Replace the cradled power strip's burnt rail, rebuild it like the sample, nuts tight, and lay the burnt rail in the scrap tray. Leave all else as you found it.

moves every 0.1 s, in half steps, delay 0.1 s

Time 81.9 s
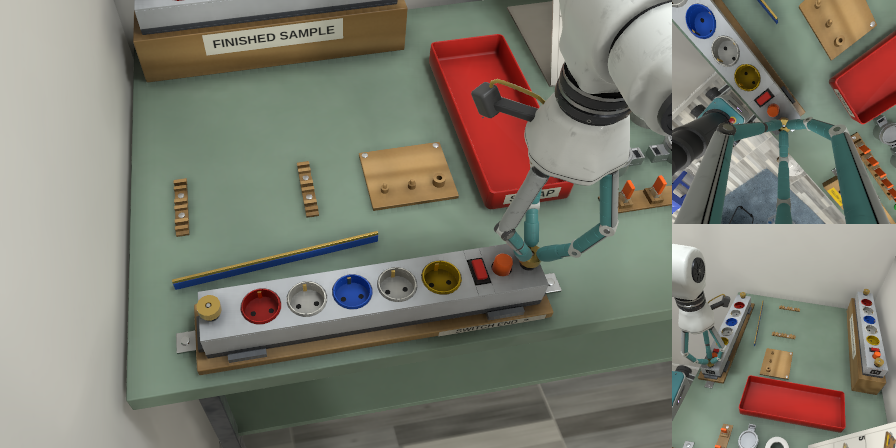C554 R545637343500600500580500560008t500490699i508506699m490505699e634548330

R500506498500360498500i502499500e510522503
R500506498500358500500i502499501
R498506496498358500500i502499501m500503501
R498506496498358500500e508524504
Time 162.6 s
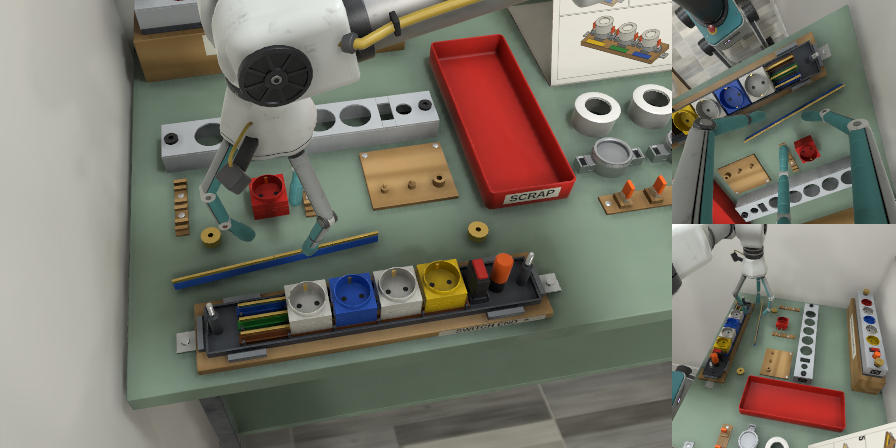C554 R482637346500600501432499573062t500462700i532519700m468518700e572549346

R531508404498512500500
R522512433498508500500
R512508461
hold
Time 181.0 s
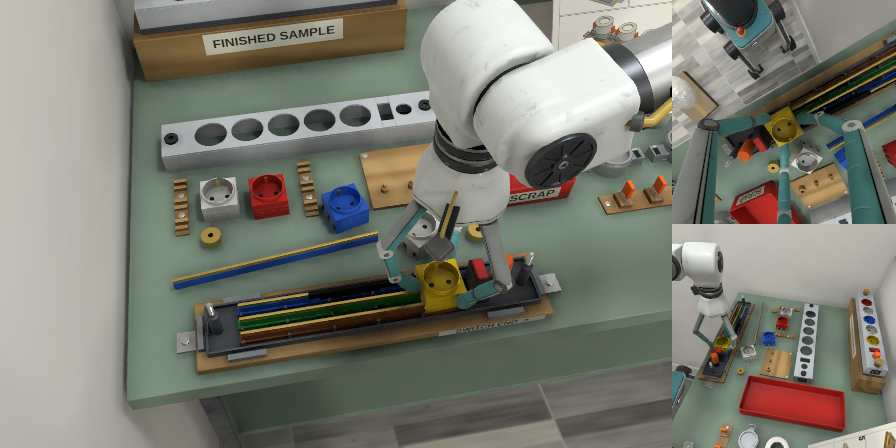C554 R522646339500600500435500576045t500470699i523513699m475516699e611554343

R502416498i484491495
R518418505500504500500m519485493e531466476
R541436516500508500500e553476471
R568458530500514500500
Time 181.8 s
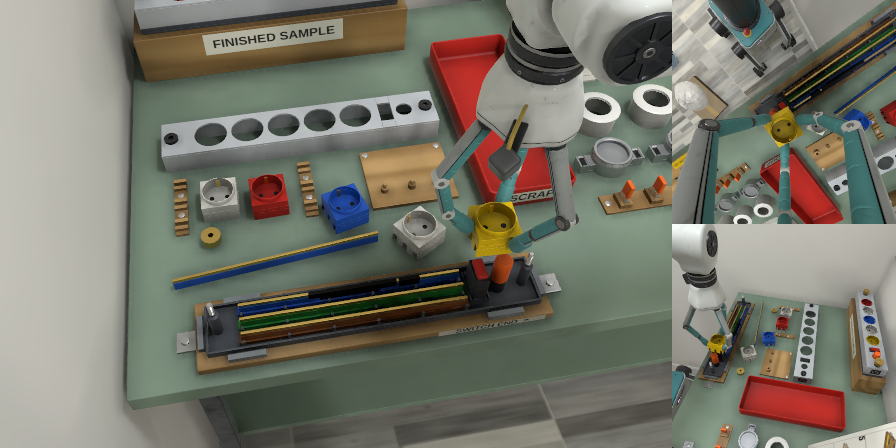C554 R536628346499600500444500583043t500471699i522513698m475516699e627548335

R601534547502522498500e584544457
R588594541500518498500e571566470
R572644532500514498500
R545634520
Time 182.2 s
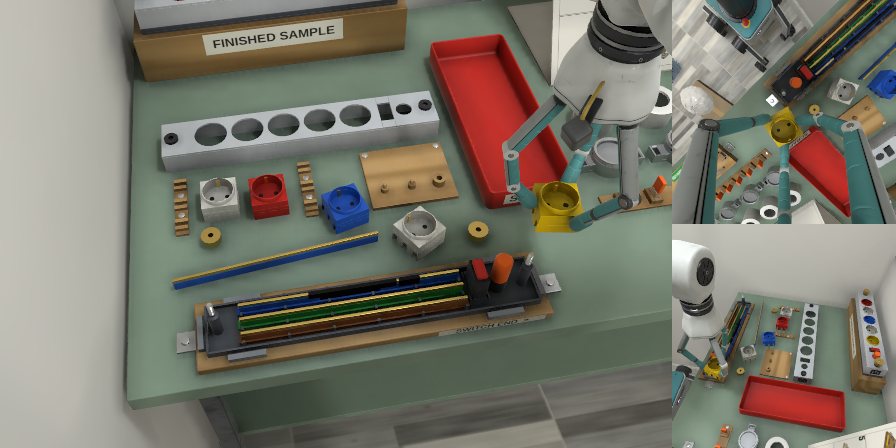C554 R553634354499600500455500589043t500471699i522513698m475515699e641556328

R520588507m518483493e518538497
R504536500
R498512496
hold
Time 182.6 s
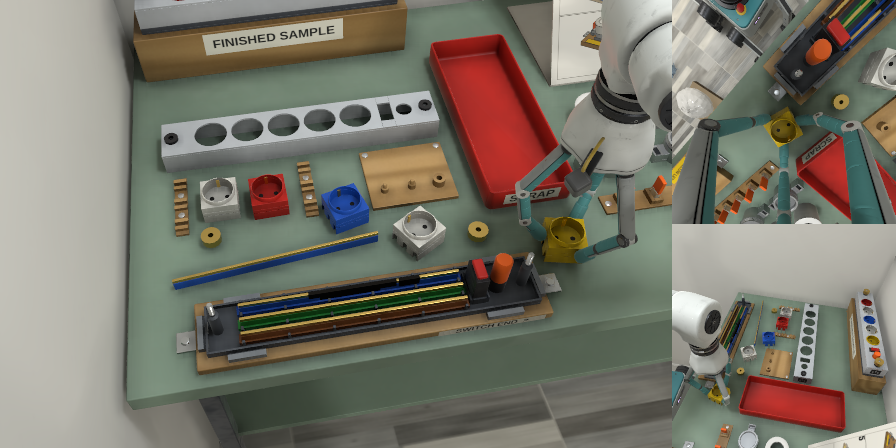C554 R559652357500600500458500591043t500470699i521513698m475515699e645564327

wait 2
Rt500508498i493496498m510492497
Rt500499500i500500501m501500500
Ri501500500m499500500
Rt500499500i501501500m499501500
Rt500499500i502501500m499501500
R500494498t500498500i502501500m498501500
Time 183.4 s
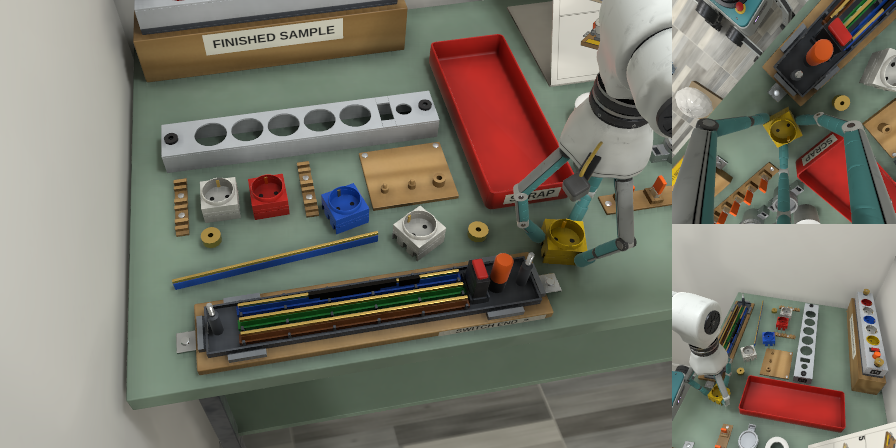C554 R559652357500600500458500591048t500468699i522514698m472516699e645564327

R500480498t500496500i503502500m497501500
R498466498t500497500i504502500
R498460498t500499500i505503500
R494454496500496500500i505502501m499501500
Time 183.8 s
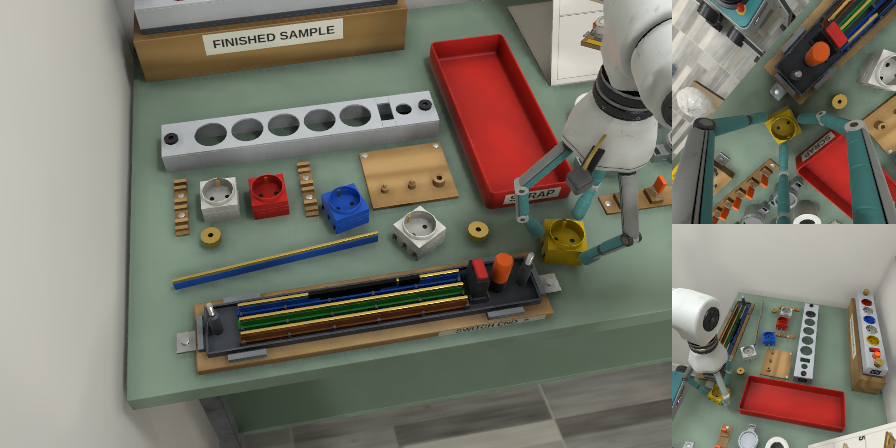C554 R559648357500600500458500591056t500464699i527516698m469517699e645563327

R480434493500476500500
R459414484500448500500
R431422478500412500500e451456525
R412446473500386500500
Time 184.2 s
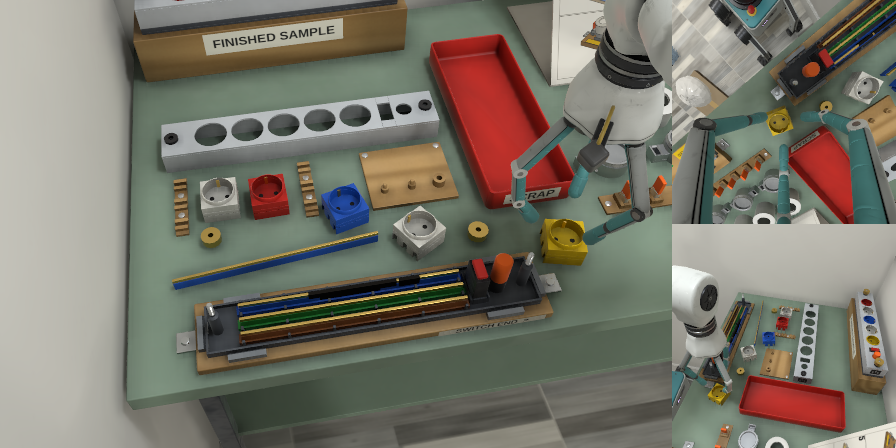C554 R555638356500600500442500581058t500465699i530518699m469518699e643559327

R400472469500372500500i501500500
R398488469500366500500e418492548
R398498467500364500500e414494547
R398504467500364500500
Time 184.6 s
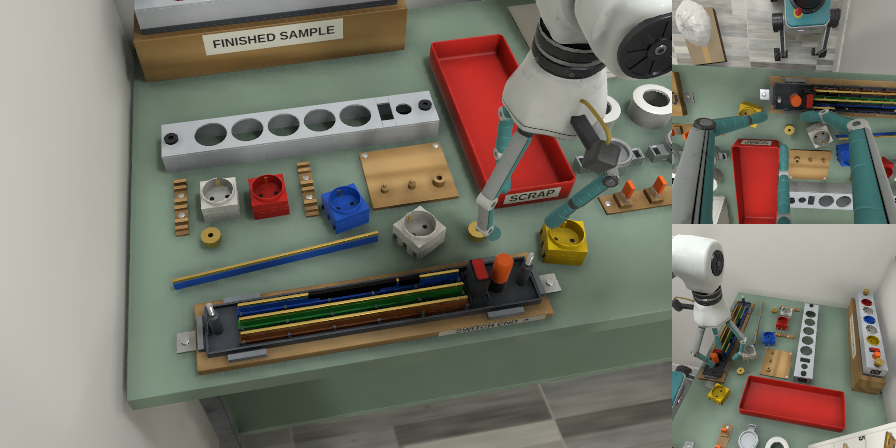C554 R539633351500600500402500521058t500465699i531518699m469518699e631554335

R396508467500364500500
R396510467500364500500e410514541
R398512467500362500500e410518537
R398512469500362500500e408520533
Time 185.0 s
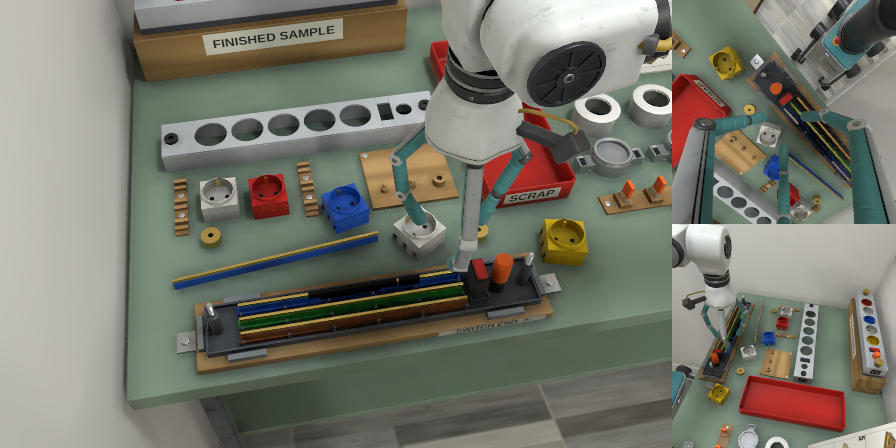C554 R522635346501600500417501444059t500465699i531518699m469518699e614554342

R398514467500362500500e405524529
R398512469500366500500e407526525
R410508473500382502500e419520516
R429506476500406502500
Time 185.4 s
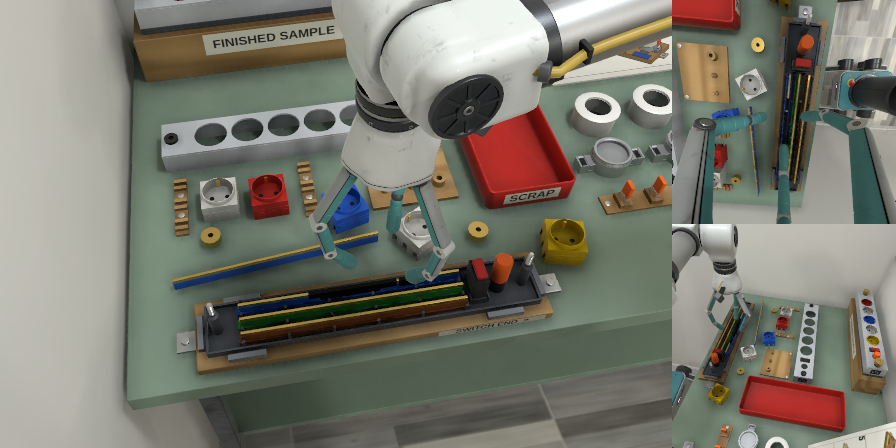C554 R503638340501600500491500400059t500465699i531518699m469518699e593558348

R457504484500440502500
R479502491
R494500496500490500500
hold
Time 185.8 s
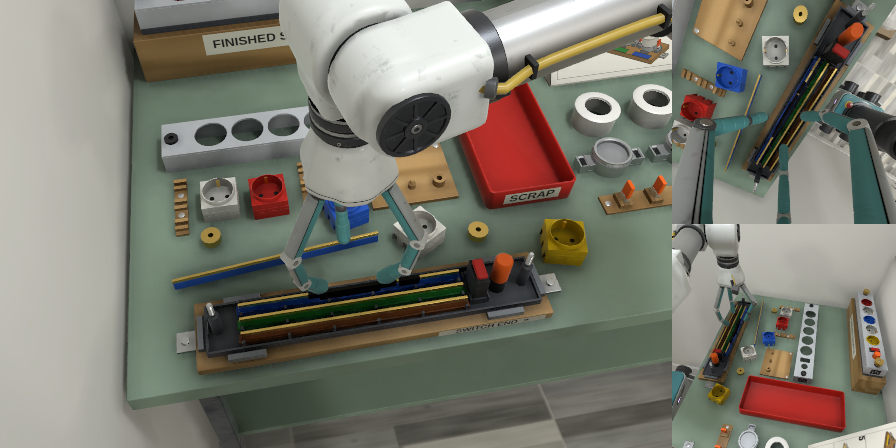C554 R497638339500600500517500401059t500465699i531518699m469518699e588560349

hold
hold
R500508498t500505500i495498500m505498500
R500518498t500510500i491495500m509495500
R500524498t500511500i490494500m510494500
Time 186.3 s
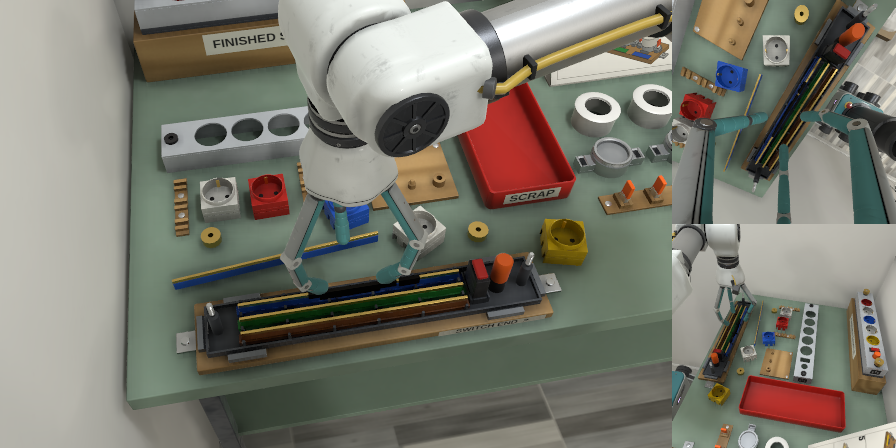C554 R497639339500600500517500401057t500466699i530517699m470517699e588560349

R498526496t500511500i490494500m510494500
R498526496t500501500i499500500m501500500
R498528496t500504499i494496498m506496498
R500524498t500501500i498499500m502499500
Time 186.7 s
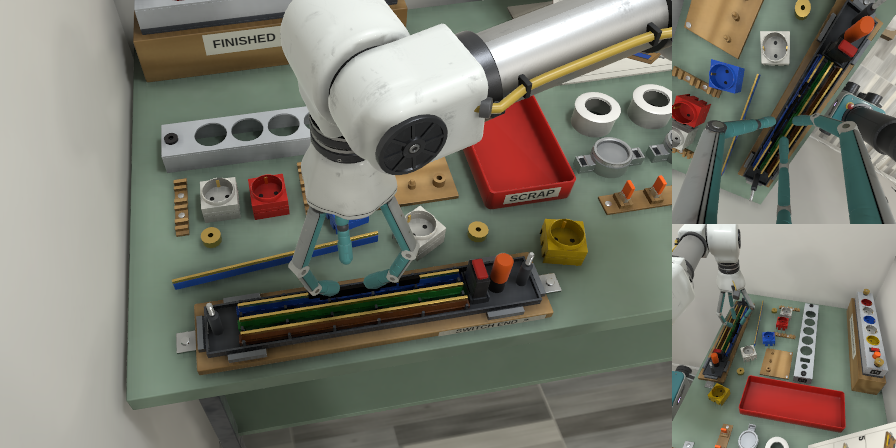C554 R497643339500600500517500401031t500479699i519511699m481511699e588563350

R500522498t500503501i497498501m503498501
R500520500t500502501i498499501m502499501
R498520498t500504500
R498514498t500505499i493496498m507496498
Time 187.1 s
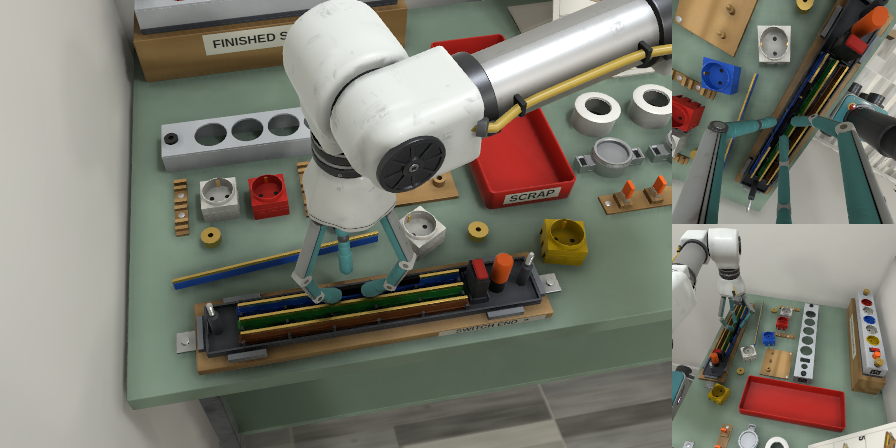C554 R497648339500600500517500401025t500481699i516509700m484509700e588565350

Rt500502500i499500500m501500500
Rt500504499i494497498m506497498
Rt500499501i502501501m498501501
Ri502501501m498501501
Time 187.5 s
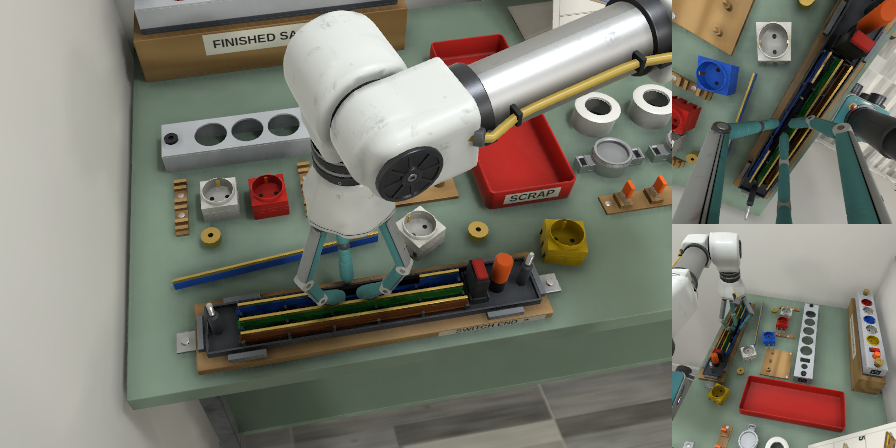C554 R497650339500600500517500401016t500485699i512507699m488507699e587566350

hold
hold
hold
Rt500504500i497498500m503498500
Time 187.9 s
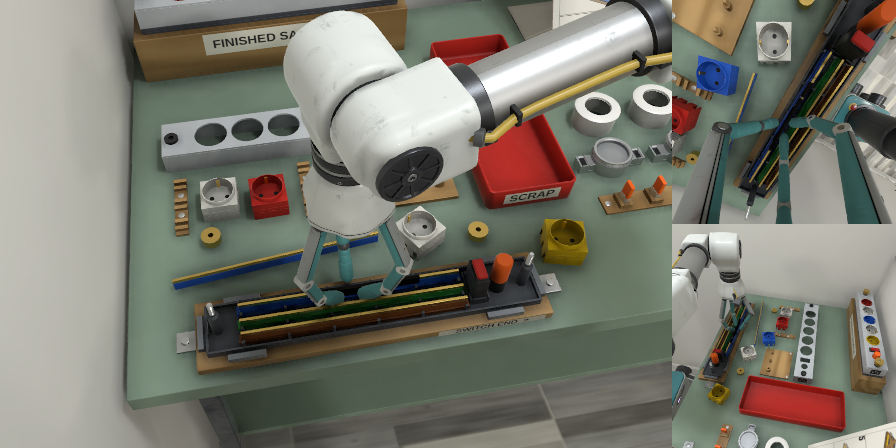C554 R497650339500600500517500401019t500484700i514508699m486508699e587566350

Rt500506500i496498500m504498500
Rt500506500i496498500m504498500
Rt500506500i496497500m504498500
Rt500506500i496497500m504497500
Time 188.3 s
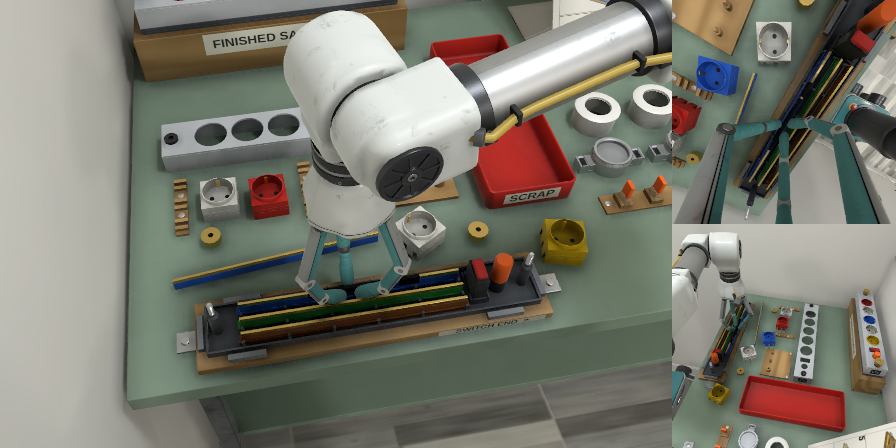C554 R497650339500600500517500401010t500490700i510506700m490506699e587566350

Rt500501500i496497500m504497500
Ri495497499m505497499
Ri494496499m505496499
Rt500504499i497498499m502498499
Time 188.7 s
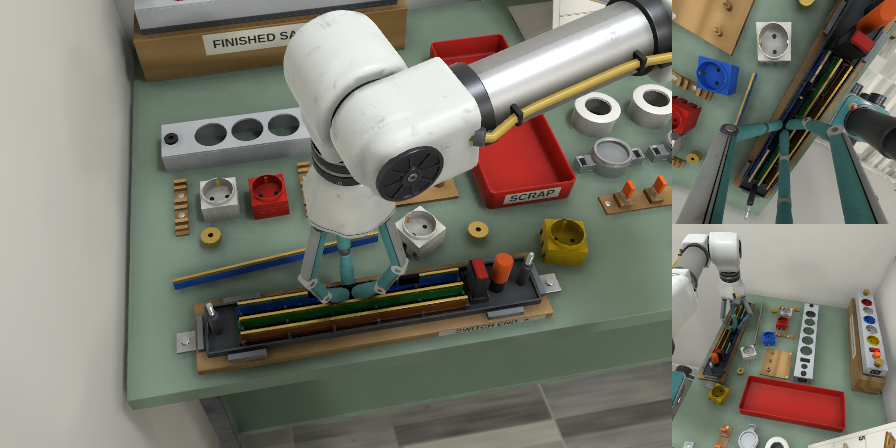C554 R497650339500600500517500401004t500490700i506505700m494505700e587566350

Rt500510496i492495496m508495496
Rt500515494i486491493m514491493
Rt500516494i484489492m517489492
R500496498i484489492
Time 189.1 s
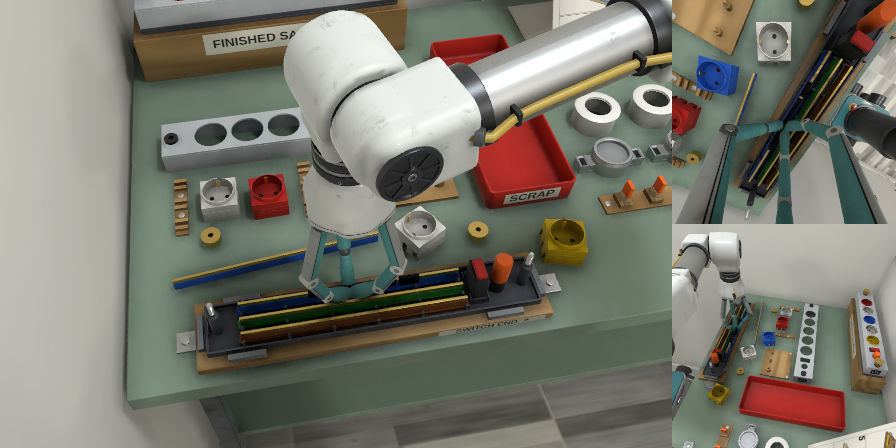C554 R497650339500600500517500401001t500493699i504504699m495504699e587566350

R500488498
R500476498
R498456496e506474496
R498438496e506466494
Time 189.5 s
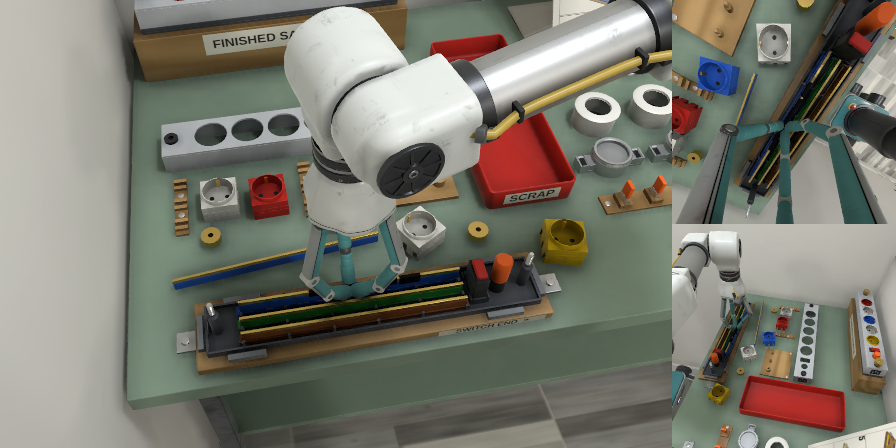C554 R497647339500600500517500401000t500493699i504504699m496504699e588565350

R498426496e506460492
R502424502500502500500e510464491
R513430519500514500500e522468491
R528442541500526500500e538472490
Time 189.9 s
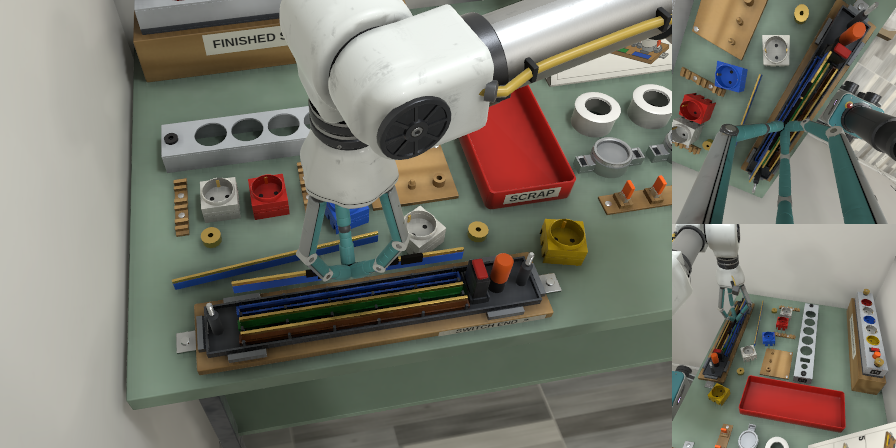C554 R497637339500600500517500401000t500493699i504504699m496504699e588559349

R546460566500544500500
R558480583500556500500
R567496593500562498500
R569506596500564498500
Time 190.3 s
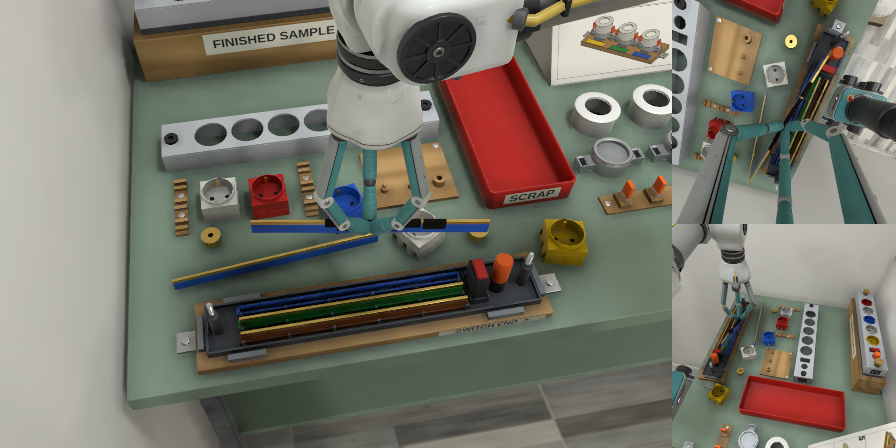C554 R504630348500600500495500400000t500493699i504504699m496504699e596556347

R567510597502564500500
R567512597502564500500e552512491
R569512598502564500500e546512492
R569510598502566500500e538510492
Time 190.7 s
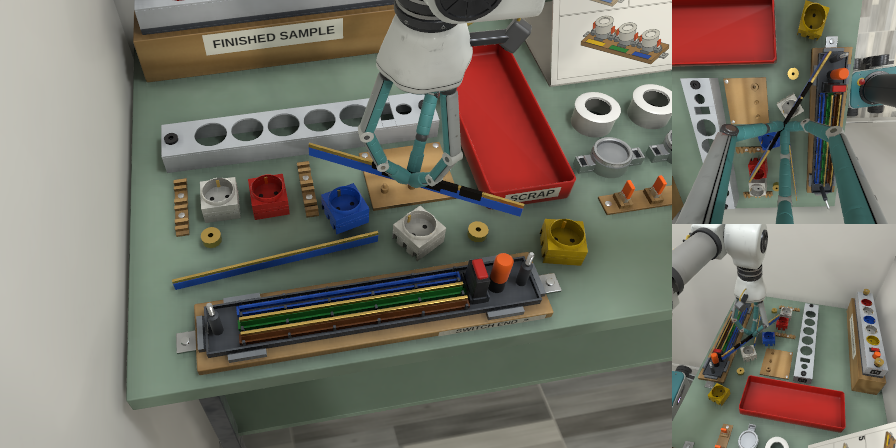C554 R516632365500600500459500409000t500493699i504504699m496504699e606558346

R567510599502566498500e534510492
R567510597502564500500e528514495
R567514597500564500500e520514497
R569514596500564500500
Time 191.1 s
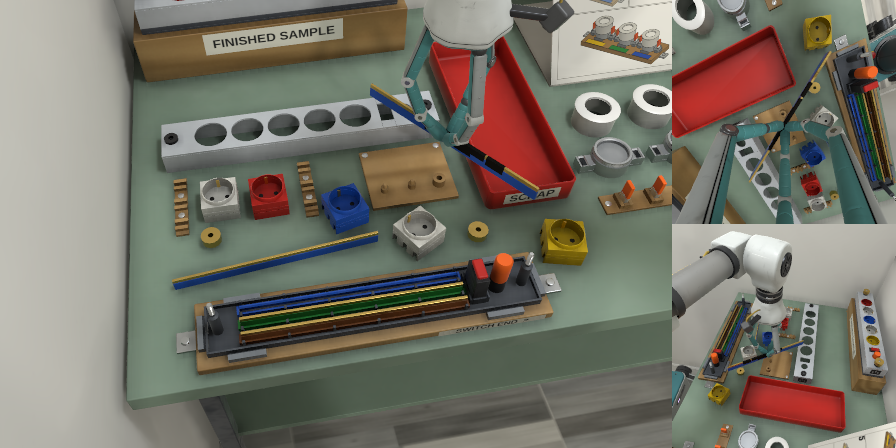C554 R528634383500600500427500431000t500493699i504504699m496504699e612559345

R569516596500566498500
R567518593502564498500
R556520581502554498500
R545518564502542500500
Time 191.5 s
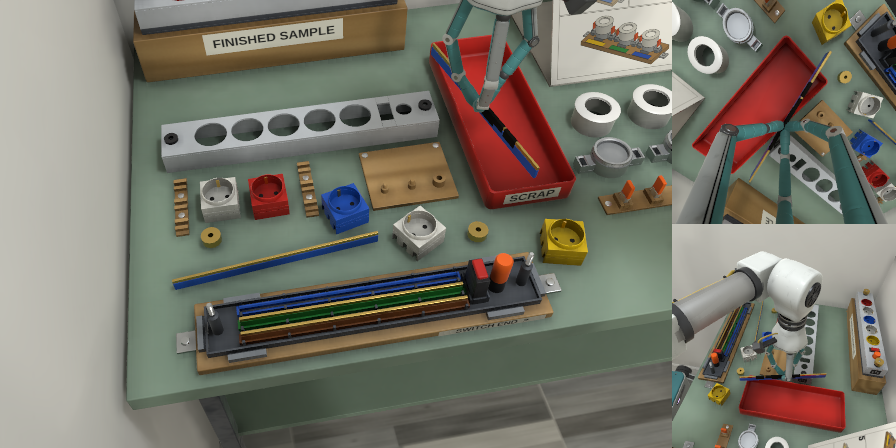C554 R540637400500600499407500464000t500493699i504504699m496504699e613562345

R526512539502526500500
hold
hold
hold
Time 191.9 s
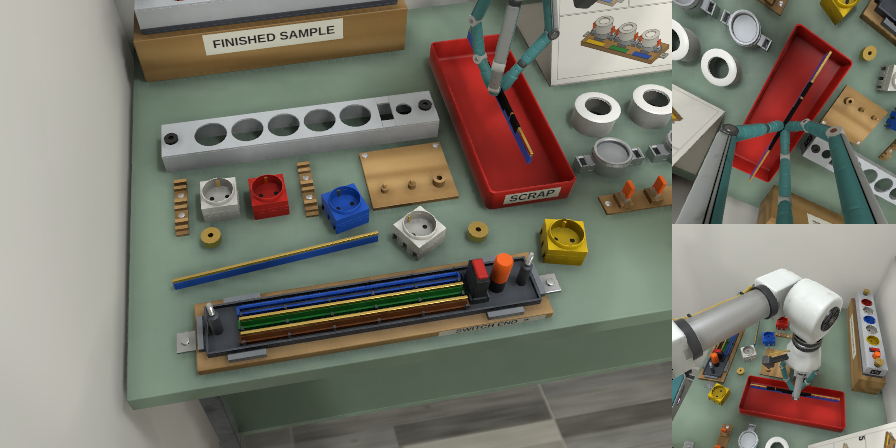C554 R546640409500600500402500483000t500493699i504504699m496504699e613564345

hold
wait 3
R498494496
hold
hold
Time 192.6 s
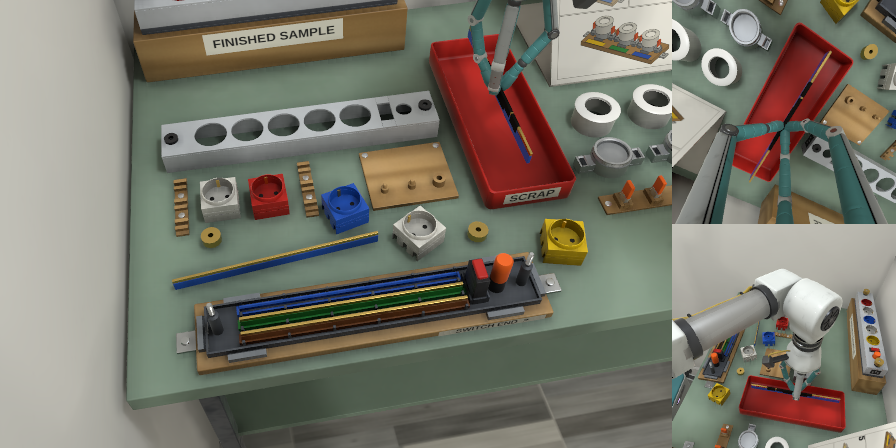C554 R546640408500600500402500483000t500493699i504504699m496504699e613564345

hold
R500502498
R500520498e498506502
R500540498
R498556498
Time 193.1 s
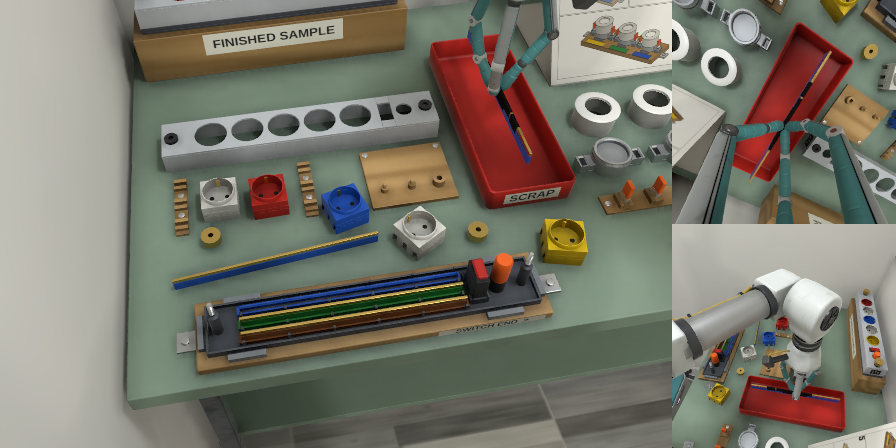C554 R546641408500600500402500483000t500493699i504504699m496504699e613564345

R498558498
R500548496
R500534496
hold
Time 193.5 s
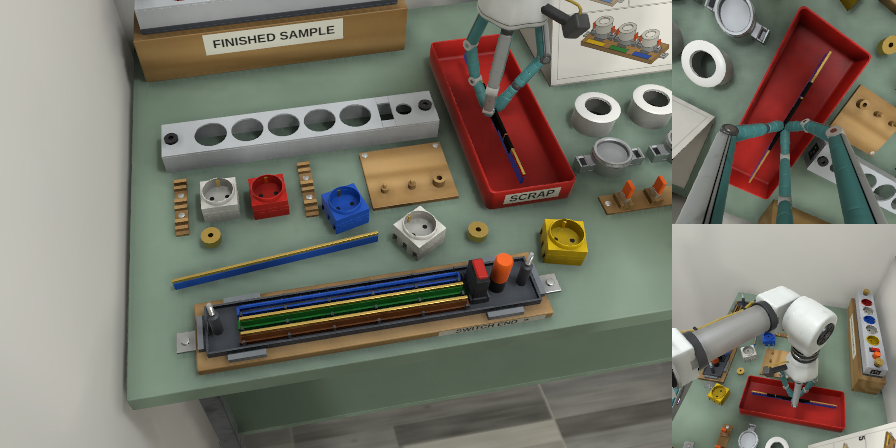C554 R546651408500600500402500483000t500493699i504504699m496504699e613568346

R498506498
hold
hold
Rt500507497i492494496m508494496
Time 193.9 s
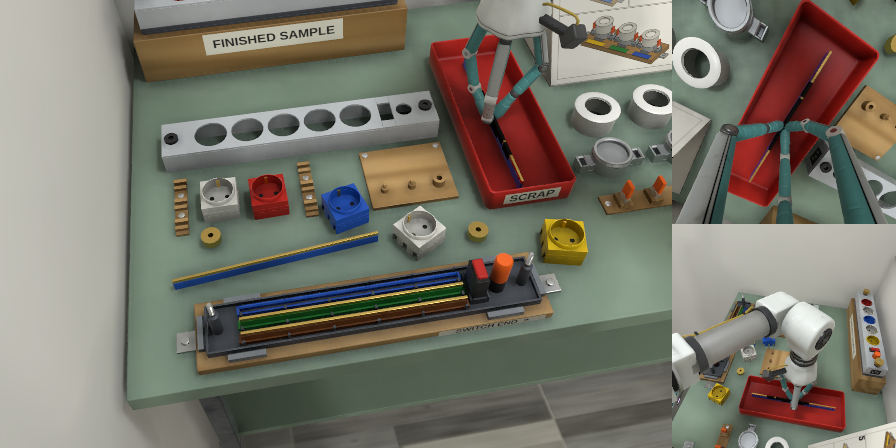C554 R546653409500600500402500483000t500493699i504504699m496504699e613569346

Rt500501500i499500500m500500501
Rt500499500i501500500m499501500
Rt500499500i501501500m499501500
Rt500498499i502501499m498501499
R500496496t500498500i502501500m498501500
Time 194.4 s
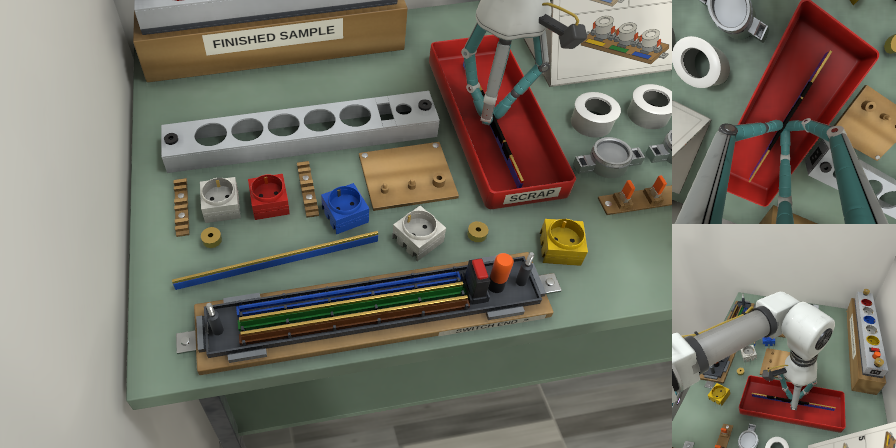C554 R546653409500600500402500483004t500491700i506506699m494506699e613570346

Rt500491500i509504500m491504500
R500490498t500490500i510504500m490504500
R498480498t500493500i508503500
R498468498m497501500
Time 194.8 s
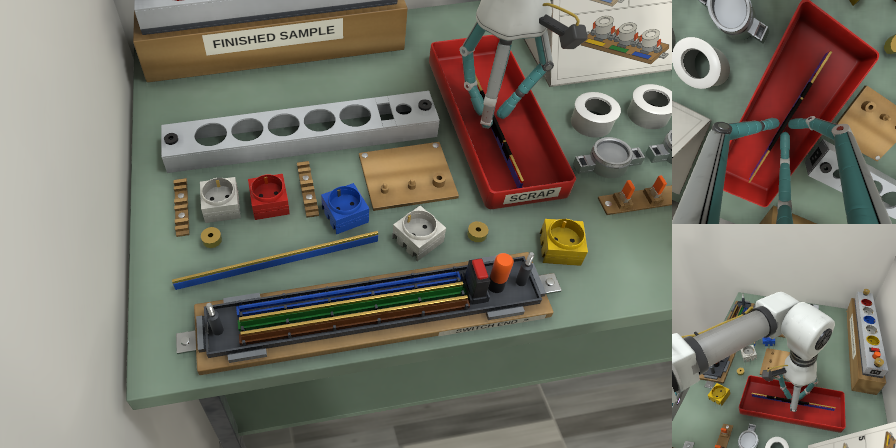C554 R546653408500600500402500483020t500483699i513509699m487509699e613569346

R498458496
R496452494500498500500e496480498
R481448481500486500500e492474498
R458448466500472500500
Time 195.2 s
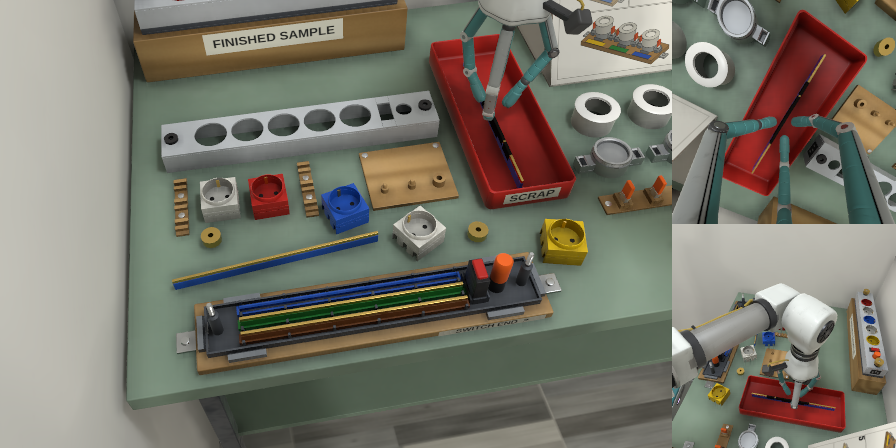C554 R545646408500600500402500482026t500481699i517510699m484510699e613566346

R433460443500456500500
R414472428500444500500
R404486419500436500500e462494510
R401494415500432500500e458494510
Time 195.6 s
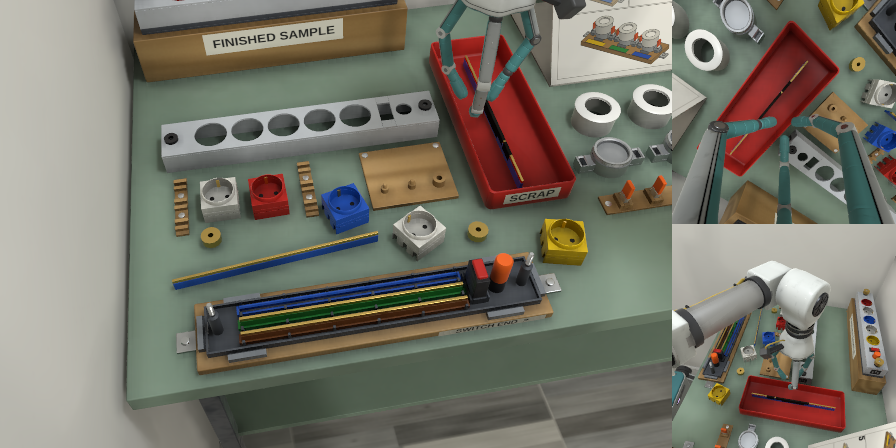C554 R536640401500600500408500461026t500481699i517510699m484510699e611563346

R399500415500430500500e449498513
R399502413500430500500e447504513
R399504415500432500500e439504513
R399506415500432500500e437504511
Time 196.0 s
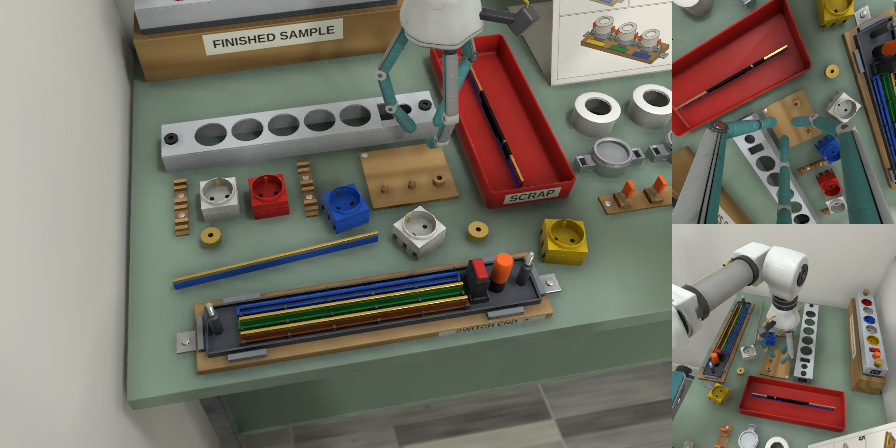C554 R519640387500600500431500428026t500481699i517510699m484510699e603562348

R399506415500432500500e434504510
R401504415500430500500e430504508
R401504415500430500500
R401506415498432500500
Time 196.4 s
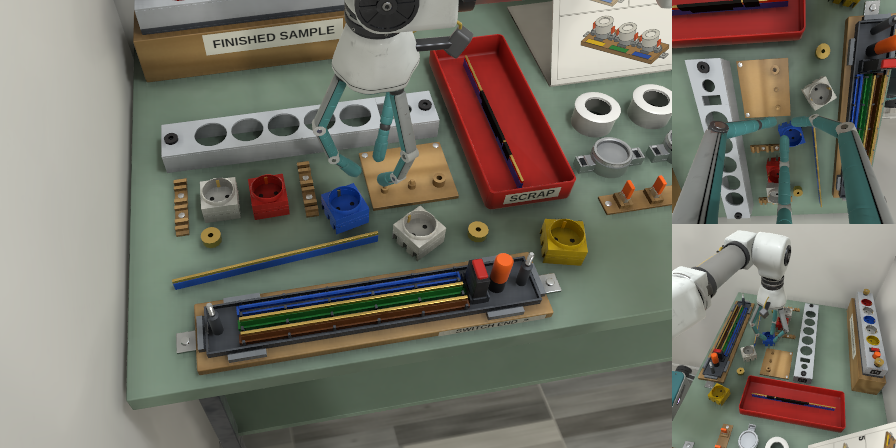C554 R500641371500600501470501405026t500481699i517510699m484510699e588562350

R401508415498432500500
R401510417500434500500e416512498
R414516426500442500500e424512496
R431520440500452500500
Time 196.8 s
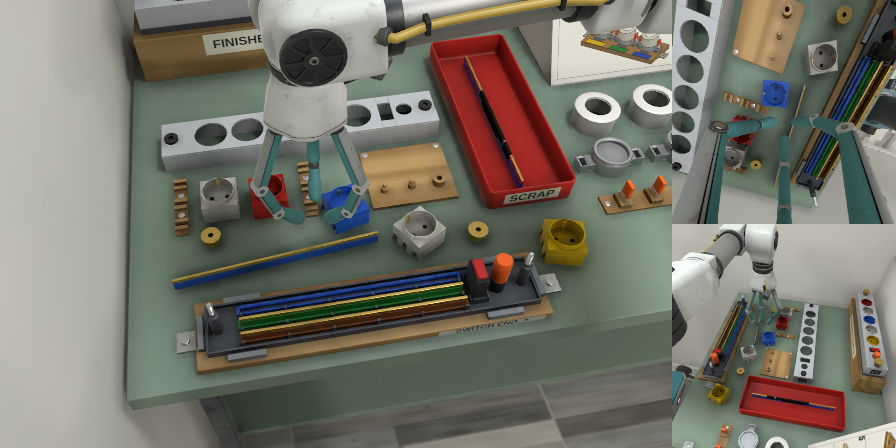C554 R486643359501600500505500400026t500481699i517510699m484510699e576564350

R458516462500470502500
R479508481
hold
hold
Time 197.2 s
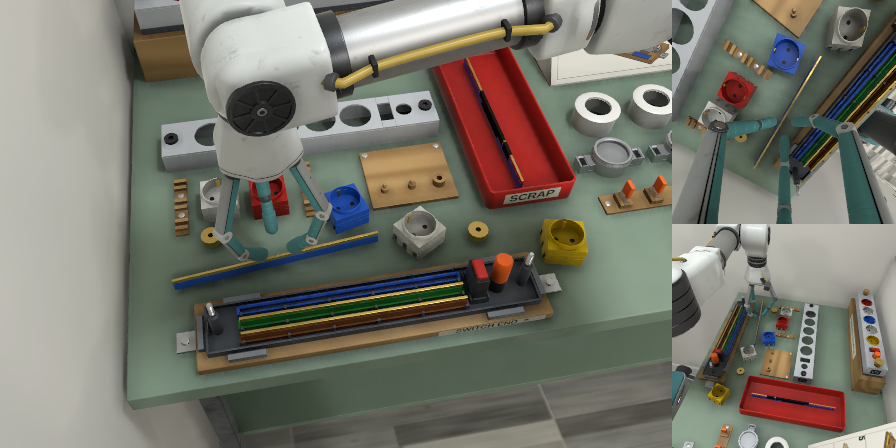C554 R477646351500600500526500404026t500481699i517510699m484510699e568565349

R500498498500500500500
hold
R500510498
R500532500
R500546500
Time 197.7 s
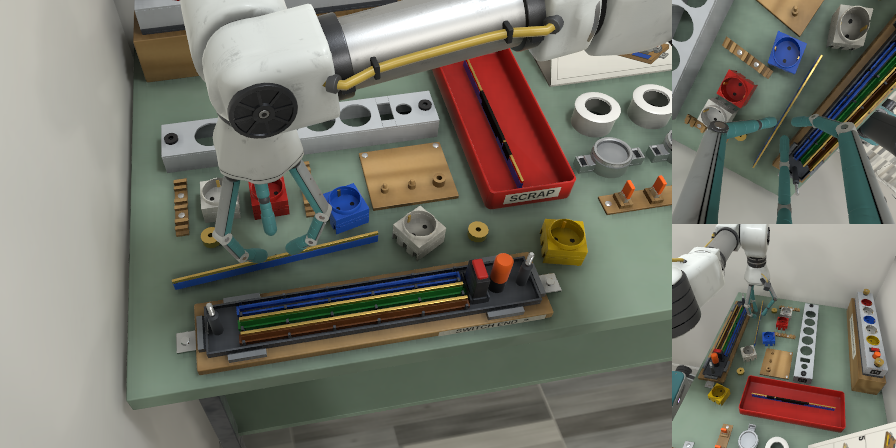C554 R477647351500600500527500404026t500481699i517510699m484510699e568567349

R500542500
R500528498
hold
hold
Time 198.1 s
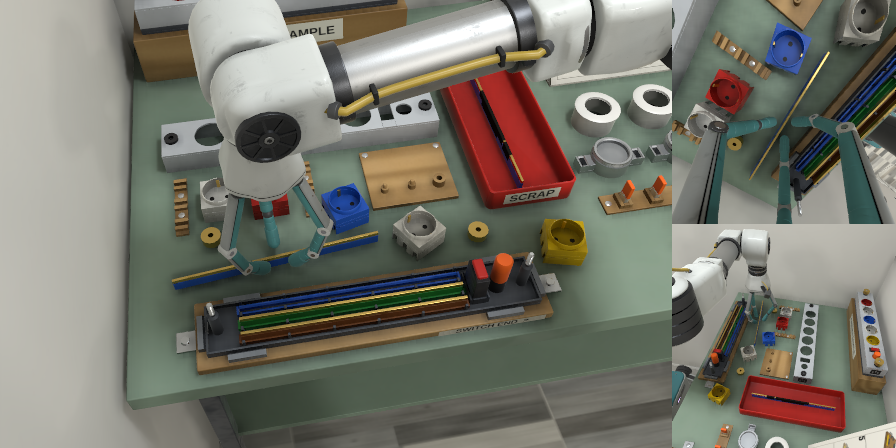C554 R477653352500600500527500404026t500481699i517510699m484510699e568570350

hold
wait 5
Rt500504500i497498500m503497500
hold
Rt500505500i497498500m503497500
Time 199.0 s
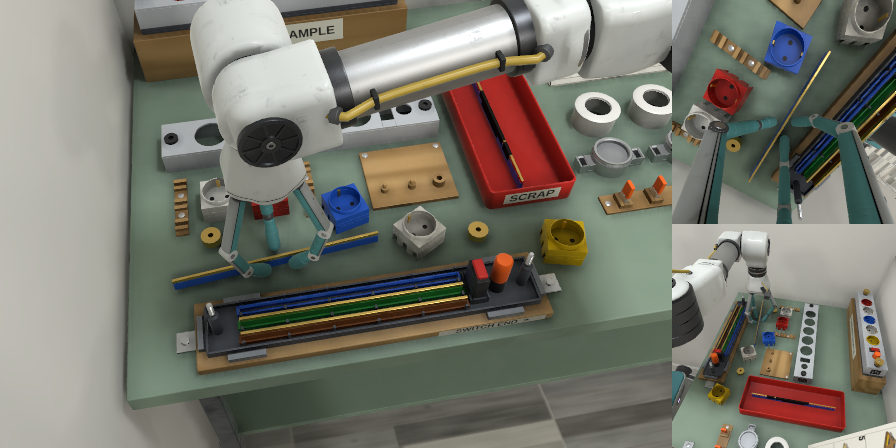C554 R477654352500600500527500404025t500482699i516510699m484510699e568570350

Rt500504500i497498500m504498500
Rt500504500i497498500
Rt500504500i497498500m504498500
Rt500504500i497498500m504498500
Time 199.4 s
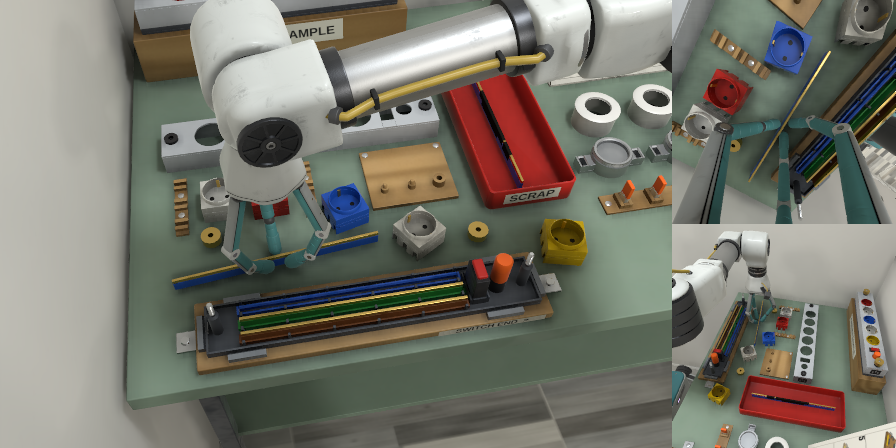C554 R477654352500600500527500404013t500488699i512507699m489506699e568570350

Rt500504500i497498500
Rt500505500i497498500m504498500
Rt500499500i496498500m504497500
R500500498i496497500m500499500
